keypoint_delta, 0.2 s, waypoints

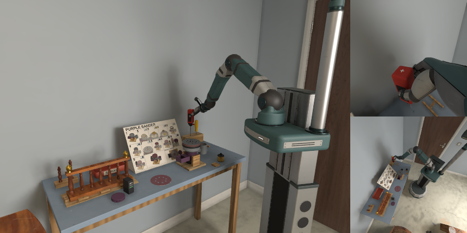R 127 403 1714, -71 66 26, 35 0 94, 36, tips 15 21 124, 20 72 125, 4 71 125. Base. Camera 684, 0 23 97, 100 0 0

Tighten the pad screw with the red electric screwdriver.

R500471466504501509492501482t505540484i500474491m501485495 B500500500
